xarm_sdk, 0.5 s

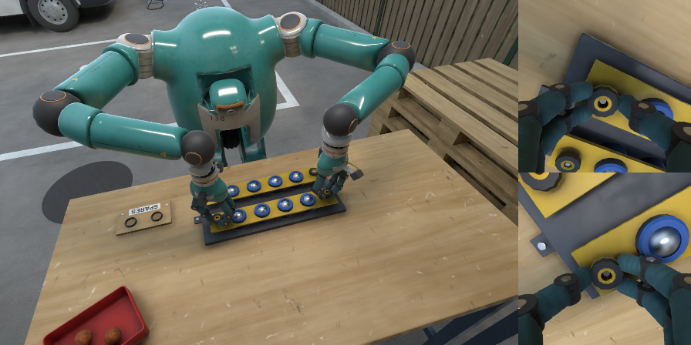R 462 -107 905, 0 0 -100, 44 90 0, 20, tips 0 -19 145, 12 19 146, -12 17 146. L 461 203 907, -1 0 -100, 40 -92 0, 20, tips 0 19 145, 12 -18 146, -12 -18 146. Base. Camera 924 -73 1493, -70 14 -70, 24 97 -5
right.set_servo_cartesian([462.3, -107.4, 904.8, -179.9, 0.2, 153.8])
right.set_gripper_position(133)
right.move_thumb(0.0, -18.7, 144.9)
right.move_index(11.5, 18.8, 145.6)
right.move_middle(-11.5, 17.4, 145.6)
left.set_servo_cartesian([461.0, 203.5, 907.3, -179.8, 0.3, 23.5])
left.set_gripper_position(137)
left.move_thumb(0.0, 19.3, 145.1)
left.move_index(11.5, -18.0, 146.2)
left.move_middle(-11.5, -18.3, 145.9)
base.move(0.0, 0.0, 0.0)

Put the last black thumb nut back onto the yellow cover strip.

right.set_servo_cartesian([458.9, -105.1, 903.6, -179.9, 0.4, 84.9])
right.set_gripper_position(31)
right.move_thumb(0.0, 0.2, 136.9)
right.move_index(11.5, 3.6, 140.2)
right.move_middle(-11.5, 4.7, 140.9)
left.set_servo_cartesian([459.0, 204.3, 906.1, -179.8, 0.3, -44.9])
left.set_gripper_position(36)
left.move_thumb(0.0, 2.4, 138.1)
left.move_index(11.5, -5.6, 142.2)
left.move_middle(-11.5, -5.7, 141.3)
base.move(0.1, 0.0, 0.0)
